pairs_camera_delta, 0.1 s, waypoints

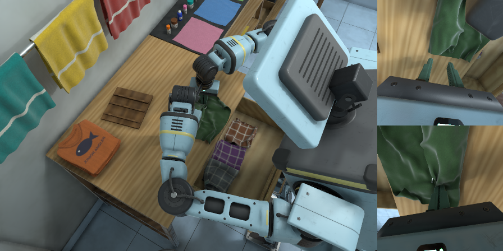R 64 -105 1182, 2 48 88, -98 -16 11, 2. L -13 9 1064, 1 48 88, 94 31 -18, 36. Base. Camera 1811, -2 -48 -88

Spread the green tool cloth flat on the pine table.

R: position x=-4 y=-8 z=-16 rotation rx=+0.0 ry=-0.2 rz=-0.9 grip=+2 | L: position x=+0 y=+1 z=-1 rotation rx=-0.1 ry=+0.3 rz=+0.1 | base forward=+0 left=+0 turn_left=+0.0
